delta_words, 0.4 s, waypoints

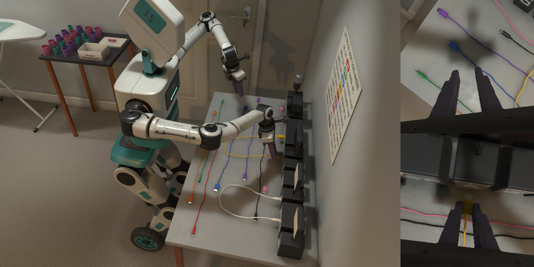R 328 1110 1054, 29 96 -7, -22 0 -98, 19. L 185 986 1390, 25 96 16, 53 0 -85, 29. Base. Camera 1159, -1 68 74, 100 2 0

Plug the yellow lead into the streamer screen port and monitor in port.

R right 5 up 1 near 3 tipaway 0 close 19 L down 1 tipaway 0 B500500500
